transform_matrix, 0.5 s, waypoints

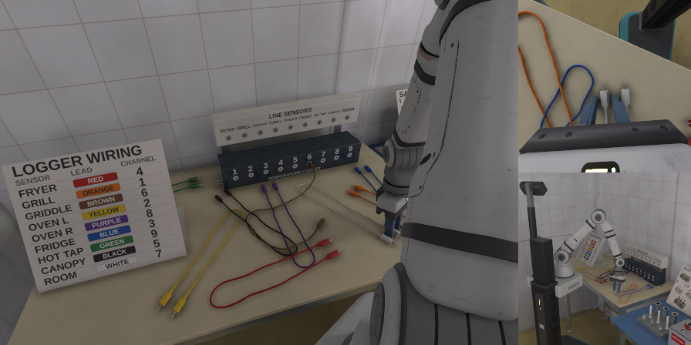R 246 -363 14, -14 0 -99, -5 100 1, 27. Base. Camera 70 199 568, 65 -49 -58, -63 -78 -5
matrix: -0.989 -0.054 -0.137 0.246 -0.055 0.998 0.002 -0.363 0.137 0.010 -0.991 0.014; gripper: 0.027
base: 0.000 0.000 0.000

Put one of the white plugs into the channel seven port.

gripper: 0.000
